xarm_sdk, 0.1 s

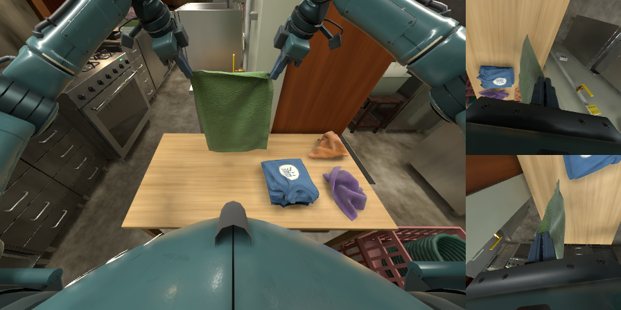R 601 -126 1219, 33 24 -91, -94 8 -32, 4. L 603 135 1222, 34 -24 -91, 94 9 33, 3. Base. Head 0 49. Camera 108 0 1409, 66 0 -75, 0 -100 0
right.set_servo_cartesian([601.3, -126.2, 1219.2, -160.4, 14.7, -89.8])
right.set_gripper_position(28)
left.set_servo_cartesian([603.1, 135.0, 1222.3, 160.2, 14.8, 90.5])
left.set_gripper_position(20)
base.move(0.0, 0.0, 0.0)
head.move(0.1, 48.8)

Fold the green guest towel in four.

right.set_servo_cartesian([601.2, -126.0, 1219.5, -160.4, 14.8, -90.0])
right.set_gripper_position(17)
left.set_servo_cartesian([603.0, 135.4, 1222.5, 160.2, 14.8, 90.5])
left.set_gripper_position(0)
base.move(-7.8, 33.8, 0.0)
